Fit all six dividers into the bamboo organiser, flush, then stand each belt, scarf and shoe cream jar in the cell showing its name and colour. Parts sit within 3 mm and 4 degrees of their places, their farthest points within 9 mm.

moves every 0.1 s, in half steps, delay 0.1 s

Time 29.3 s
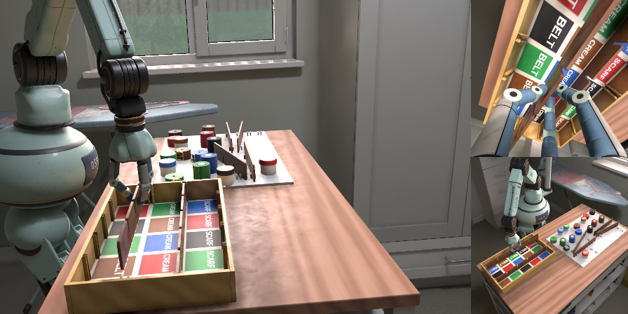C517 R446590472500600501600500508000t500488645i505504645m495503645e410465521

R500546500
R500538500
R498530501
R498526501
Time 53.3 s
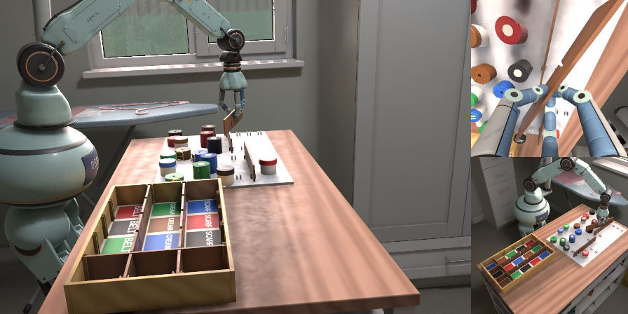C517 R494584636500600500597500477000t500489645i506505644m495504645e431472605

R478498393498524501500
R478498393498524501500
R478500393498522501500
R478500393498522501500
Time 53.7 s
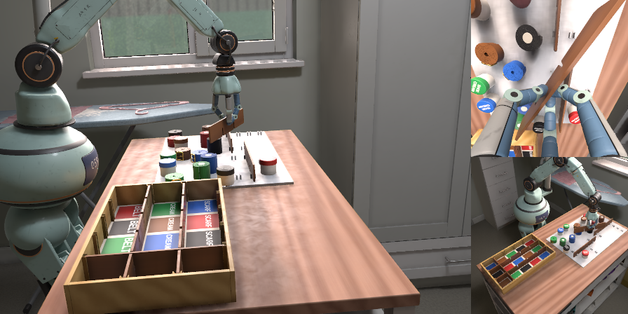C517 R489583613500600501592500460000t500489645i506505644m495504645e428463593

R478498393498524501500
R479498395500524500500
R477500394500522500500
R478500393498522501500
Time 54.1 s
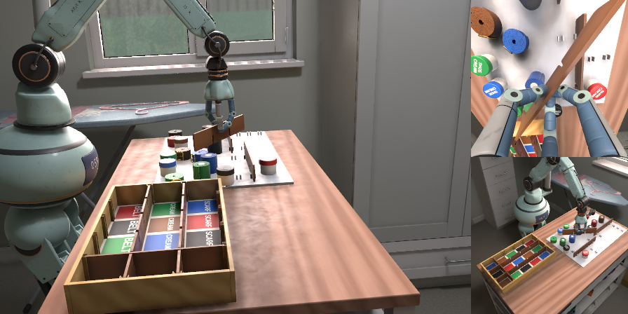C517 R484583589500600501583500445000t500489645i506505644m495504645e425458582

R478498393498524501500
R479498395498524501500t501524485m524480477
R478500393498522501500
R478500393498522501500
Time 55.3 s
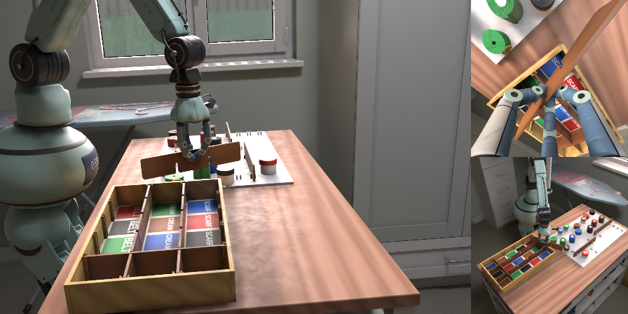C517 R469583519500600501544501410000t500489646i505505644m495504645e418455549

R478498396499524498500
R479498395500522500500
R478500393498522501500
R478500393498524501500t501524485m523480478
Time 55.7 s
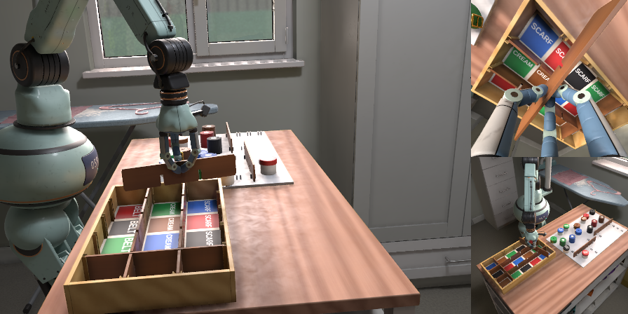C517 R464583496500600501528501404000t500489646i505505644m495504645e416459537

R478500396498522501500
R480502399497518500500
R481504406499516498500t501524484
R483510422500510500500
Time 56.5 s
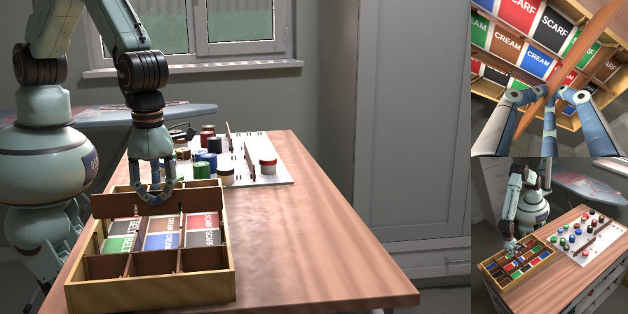C517 R457586462500600501509501400000t500489646i505504644m495504645e414471517

hold
R501502502
hold
R500500500t501524484m523479478
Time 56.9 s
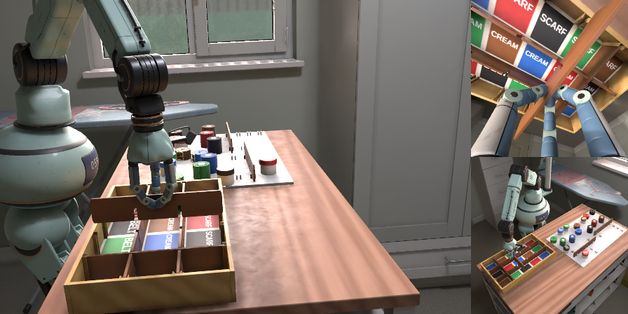C517 R457588461500600500509500400000t500489646i505504644m495504645e414472516

Rt501524484
Rt501524484
Rt501524484
R500502500501498502500t501524484
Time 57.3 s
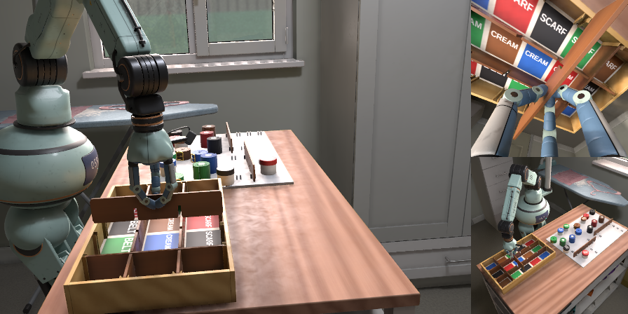C517 R457588461500600500509500400000t500489646i505504644m495504646e414472516

R499506498501496502500t501524484
R499518498501496502500t501524484m522479478
R499534498501496502500t501524484
R500544500t501524484
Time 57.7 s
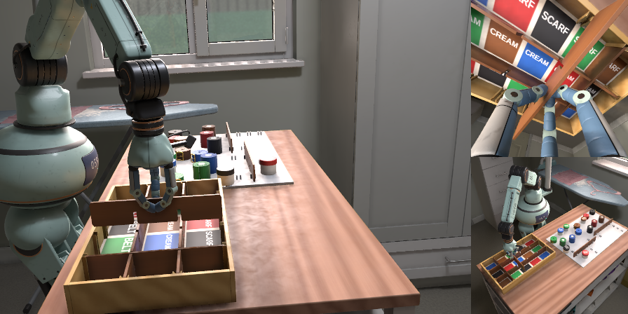C517 R457590461499600501511501401000t500489646i505504644m495504646e415474515

R500548500t501525484
R500542500t501525484
R498536501t501525484
R498532501t502525484
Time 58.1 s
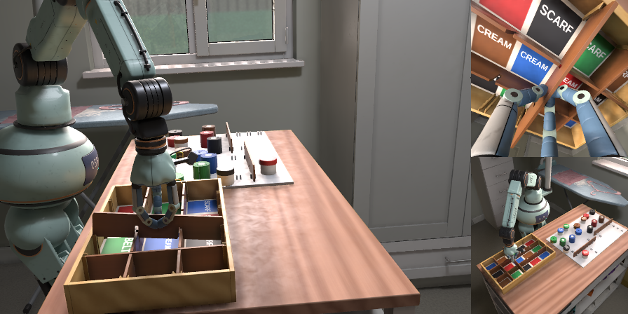C517 R457599461499600501512501401000t500489646i505504644m495504646e417479513

R498532501t502525484
R500530500t502525484
R498526501t502525484m522479479
R500522500t502525484
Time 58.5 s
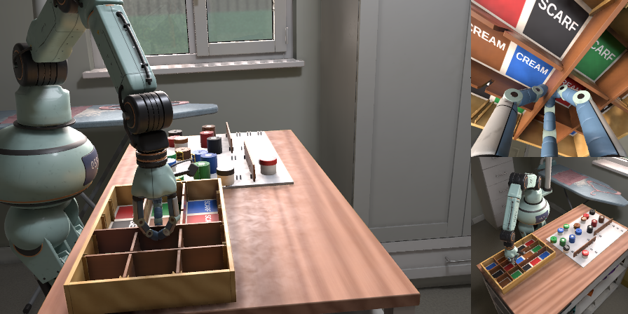C517 R457605461499600501512501401000t500489646i505504644m495504646e418483511

R500520500t502525484
Rt502525483
R500506500t502525483
R500502500t502525484
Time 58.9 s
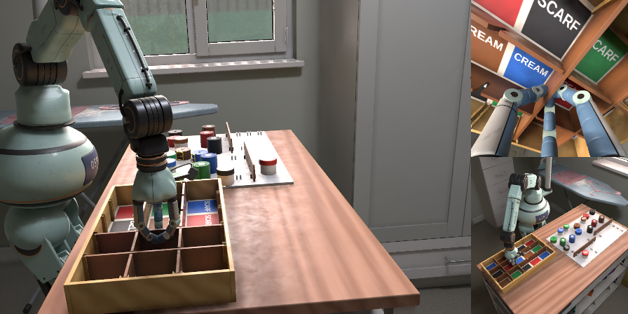C517 R456607461499600501512501401000t500489645i505504644m494504646e419485511

Rt502525484
R500502500t502525484
Rt502525484
Rt502525484
Rt501513493i487492491m513489491
Rt500501500i499500500m501500500
Rt500498500i502501500m498501500
Rt500496500i503502500m496502500
Rt500496499i503501499
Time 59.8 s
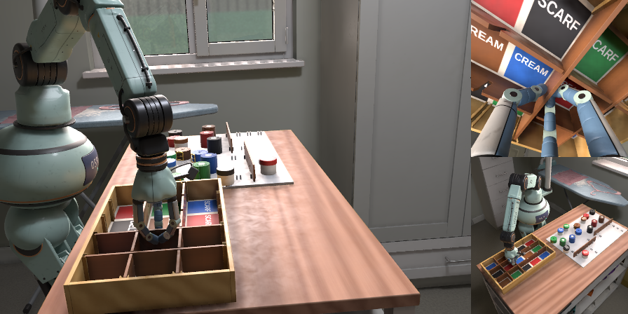C517 R456607461499600501512501401005t500487646i506506645m493505646e419484511

hold
Rt500501500
hold
hold
hold
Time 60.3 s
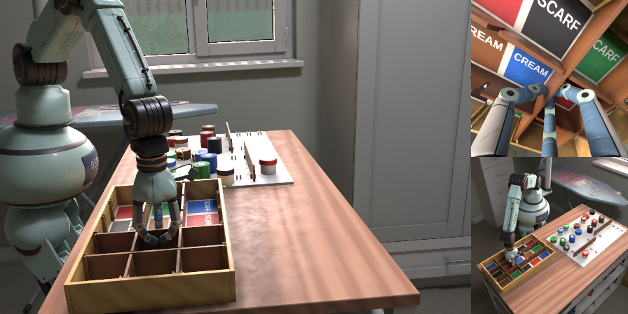C517 R456607461499600501512501401009t500485646i509507644m490506646e419484511

hold
R500482500t500498500i504501501m495502500
R501462504t500497500i505502502
R503442520500498500500i505502502m495502500
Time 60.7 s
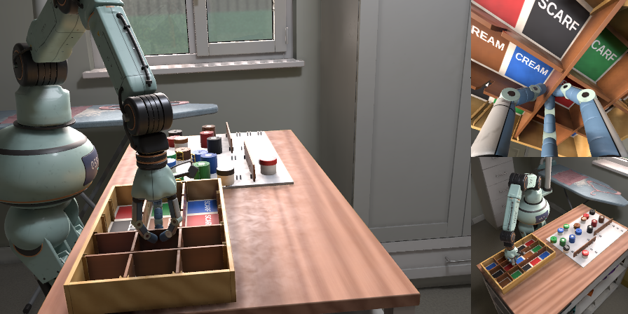C517 R457604461499600501512501401012t500485646i510507644m488507646e419483511

R506436541500496500500t500498501i504501502
R512450571500490500500i503499501
R515476597500482500500
R517492608501478502500
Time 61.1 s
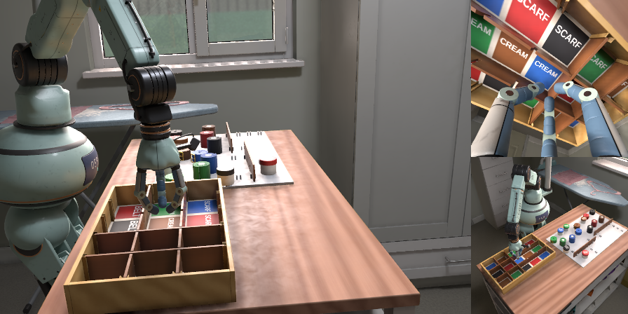C517 R459593473499600501518501402019t500482647i515509646m485509646e417472519

R517498608501476502500
R516500609503474500500
R515498607502474499500
R517498608500474500500
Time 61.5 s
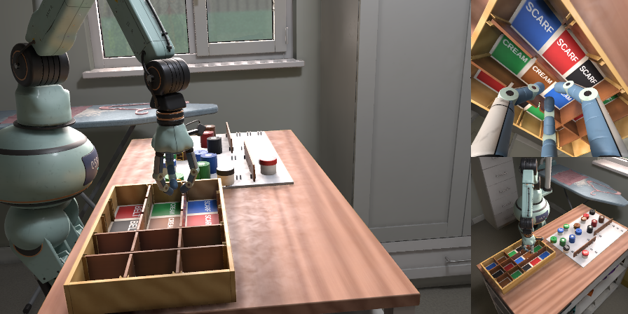C517 R462592497499600501536501407019t500482647i515509647m485509646e419464532

R517498608500474500500
R516500609503476500500
R517500611503476500500
R517500608502474499500
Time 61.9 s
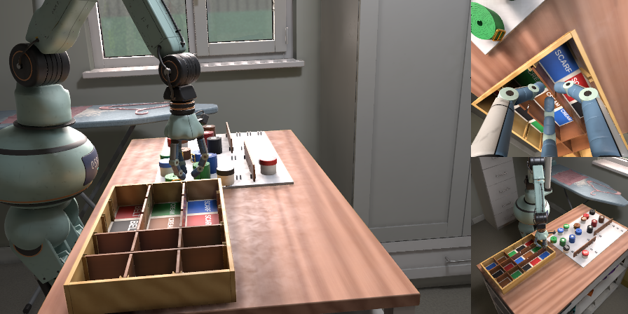C517 R466592521498600500553501415019t500482647i515509647m485509646e421460544

R517500608502474499500
R516500606500474500500
R517498608500474500500
R516498609503476500500
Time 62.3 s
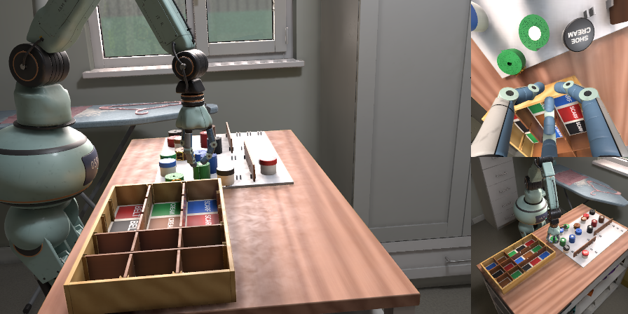C517 R470592544499600499569500428019t500482647i515509647m485509646e423457557

R516500609503476500500
R516500606502474499500
R516500606502474499500
R517500611501474502500
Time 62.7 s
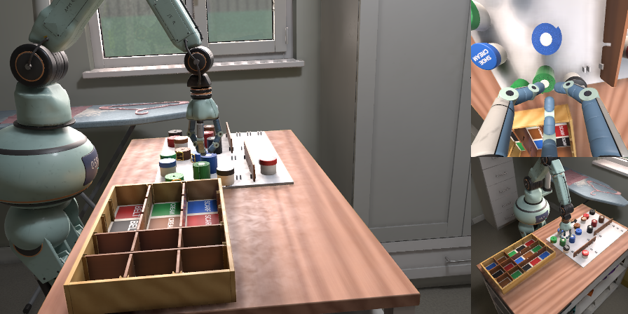C517 R473592568499600499582500442019t500482647i515509647m485509646e425457569

R516500609501474502500
R517500608502476499500
R517498608502476499500
R517500608502474499500
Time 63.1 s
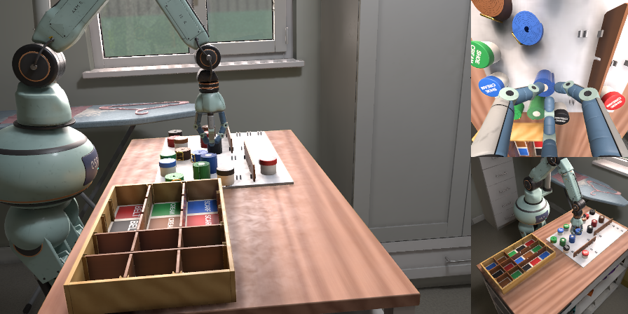C517 R477592592499600499591501459019t500482647i515509647m485509646e426459581

R517500608503474500500
R517500608503474500500
R517500608502474499500
R516500609502474499500
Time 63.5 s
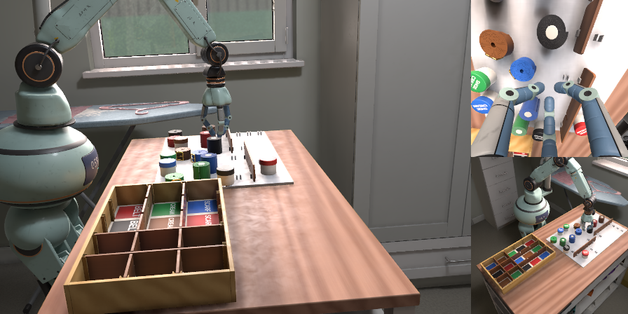C517 R481592616499600500597501478019t500482647i515509647m485509646e428463593

R516498609502474499500
R516500606500476500500
R516500606500476500500
R517502603503478500500
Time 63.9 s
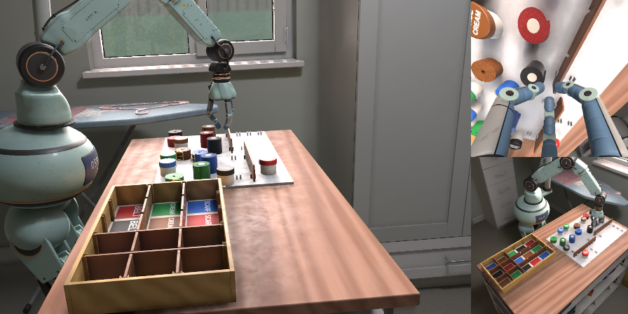C517 R485592639499600499600501497019t500482647i515509647m485509646e429470605

R516506599503482500500
R514512580502488499500
R510516558
R505516536
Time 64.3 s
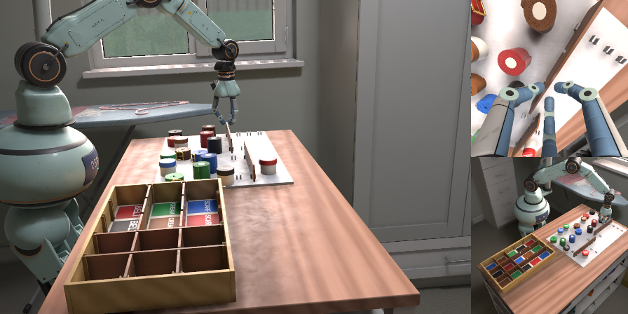C517 R488593659499600499600501509019t500482647i515509647m485509646e431480616

R503516518
R502512509
R500508503
hold
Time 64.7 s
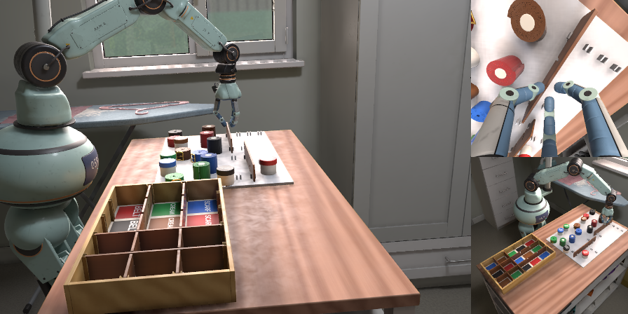C517 R489596663500600500600500509019t500482647i515509647m485509646e432485619

hold
hold
R500508500
R500518500500498500500
R500530500
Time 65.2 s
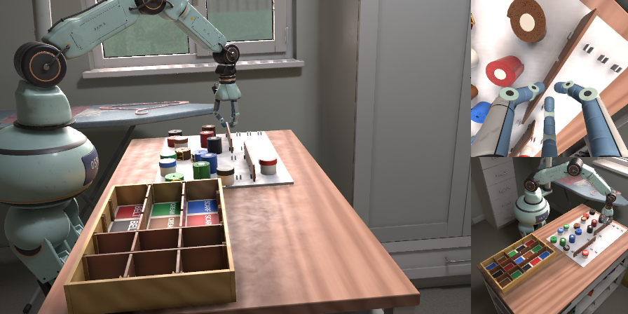C517 R489597663500600500600500509019t500482647i515509647m485509646e432485619

R500538500
R500534500
R500522500
R500510500
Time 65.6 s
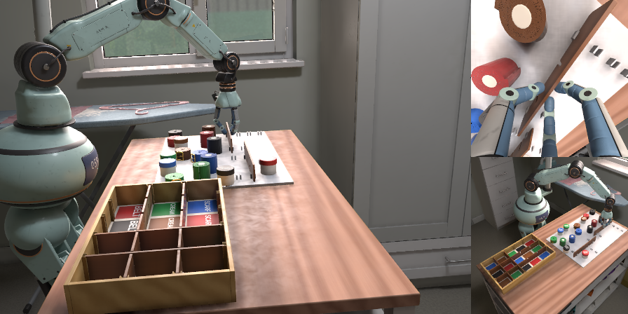C517 R489604663499600500600501509019t500482647i515509647m485509646e433489621

hold
hold
Rt500506500i496498500m504498500
hold
Rt500506500i495498500
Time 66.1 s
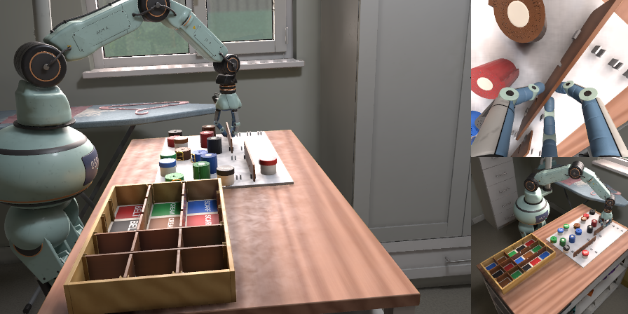C517 R489606663500600500600500509018t500483647i515508647m485508646e434490621

Rt500506500i495498500m504498500
Rt500501500i495497500m504498500
Rt500500499i495496499m500499500
Ri494496499m499500500
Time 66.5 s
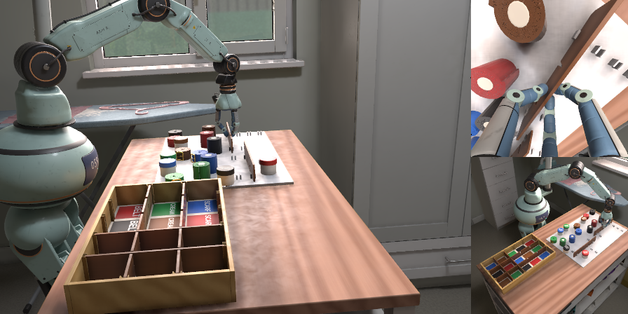C517 R489605663500600500600500509009t500489648i511507648m489507647e434490621

Ri494496499
Rt500508497i493495495m508495496
Rt500517491i482489486m520488487
Rt500525485i474483476m529483478
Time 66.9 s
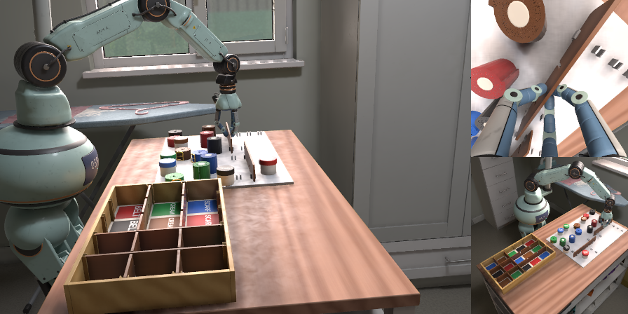C517 R489606663500600500600500509006t500487647i506505647m489506647e434490621

Rt500526484i473482475m527484478
Rt500525484
Ri474482476m526484477
hold
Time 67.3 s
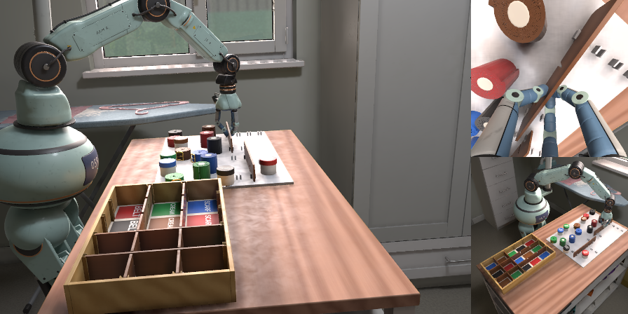C517 R488606663500600500600500509000t500490646i504505645m494505645e434490621

hold
R500482500
R500462500
R500432500
R501414494
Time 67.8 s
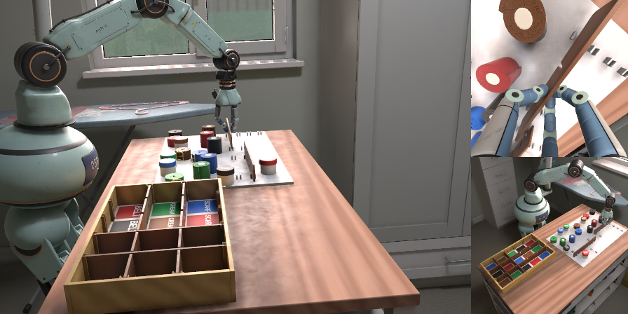C517 R489600663500600500600500509000t500490646i504505645m494505645e433487620

R493418465500506500500
R487440431500512500500
R485466408500518500500i475482477
R482486395501524502500
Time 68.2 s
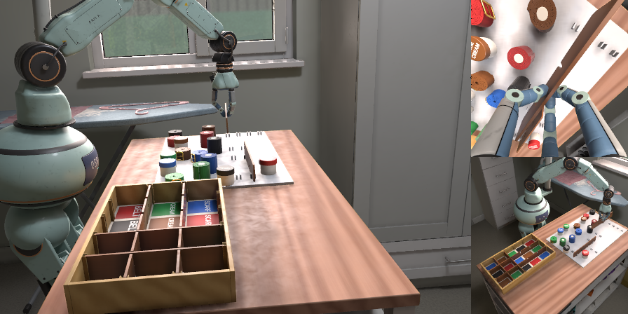C517 R487585653500600501600500503000t500490646i504505645m494505645e428474613

R480496392500528503500
R480498392498530501500
R481498393498530501500
R481498393498530501500
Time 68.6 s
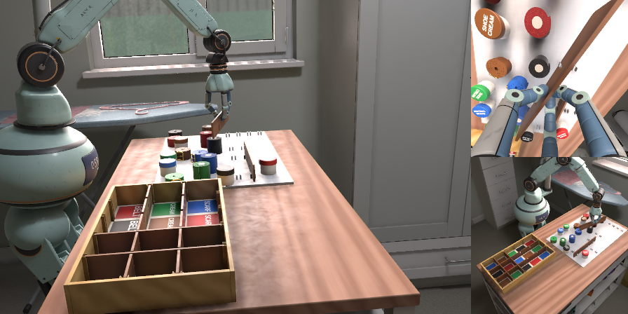C517 R482584629500600501598500482000t500490646i504505645m494505645e425463601

R480498392498528501500
R480498392498528501500
R481500393497528500500
R481500393497528500500
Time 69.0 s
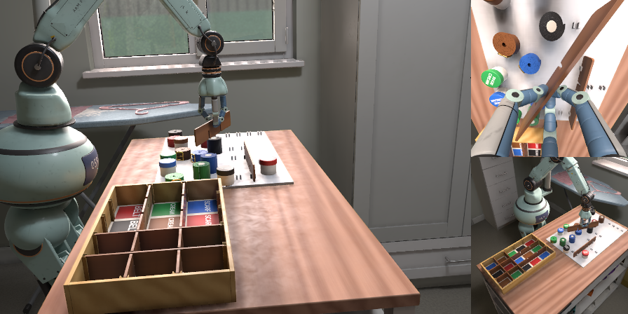C517 R478583606499600501592501461000t500490646i504505645m494505645e422457589

R481498393500530500500
R480498392500530500500
R480498392498528501500
R481500393498528501500
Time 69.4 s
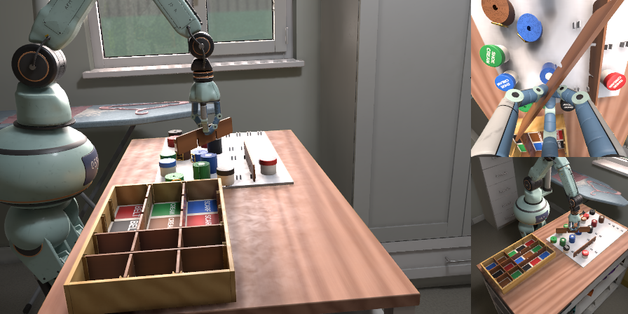C517 R473583582500600501581501442000t500490646i504505645m494505645e419453578

R481500393498530501500
R479498395498528501500
R480498392497528500500
R481500393497528500500
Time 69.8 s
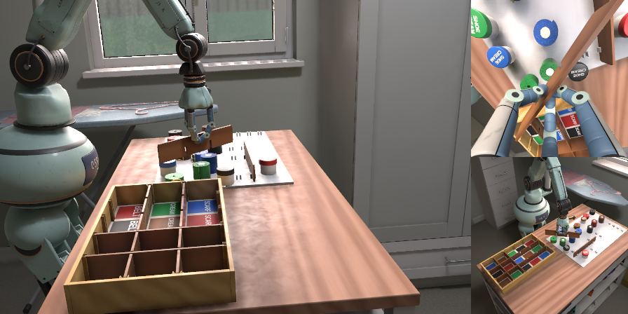C517 R469583559500600501567501426000t500490646i504505645m494505645e417451568

R481500393498530501500t500525484i476482478m526484478
R481498393500530500500
R480498392500528500500
R480500392498528501500
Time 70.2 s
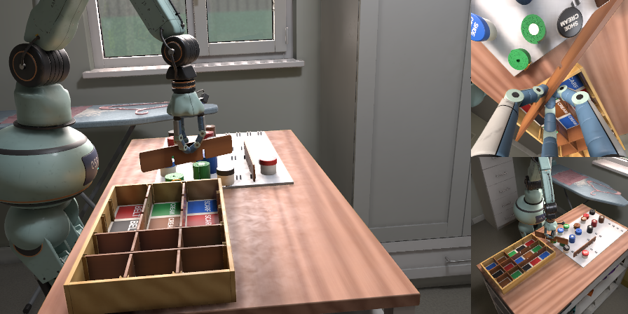C517 R465583535500600501549501413000t500490646i504505645m494505645e415451557

R481500393498530501500
R483498392497530500500
R481500393497528500500
R481500393498528501500
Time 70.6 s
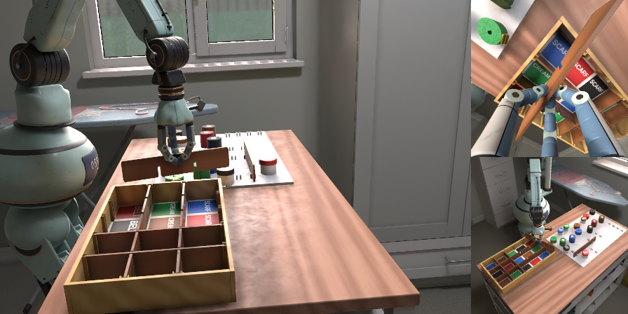C517 R460583512500600501528501404000t500490646i504505645m494505645e414453546

R480502399498524501500
R482504405497520500500
R486510423498514501500
R490516442500508500500
